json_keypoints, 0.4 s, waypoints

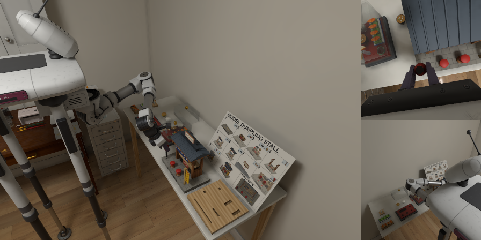R 539 -260 103, 47 -2 -88, -4 -100 0, 26. Base. Camera 149 -1020 862, 44 70 -56, 85 -53 1
{"arm": {"points": [482.1, -257.5, 209.0, 539.9, -236.6, 103.3, 538.1, -282.9, 103.4]}, "base": [0.0, 0.0, 0.000]}

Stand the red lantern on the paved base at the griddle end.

{"arm": {"points": [482.0, -258.6, 200.9, 539.5, -249.7, 95.5, 538.8, -269.7, 95.4]}, "base": [0.0, -0.3, 0.000]}
